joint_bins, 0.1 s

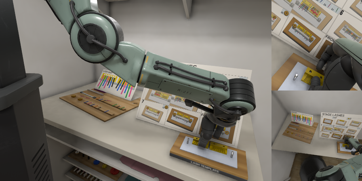R joints 99 26 50 41 -73 -76, 138 -543 32, 11 13 -98, 85 -52 3, 9, tips 22 36 129, 23 76 131, 8 53 89, -14 48 79. Torso joints 826. Base. Camera -353 -259 384, 94 -8 -32, -8 -100 3

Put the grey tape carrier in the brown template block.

128 127 133 127 125 131 21 128 128 128 128 128 128 128 128 128 128 128 128 128 128 128 128
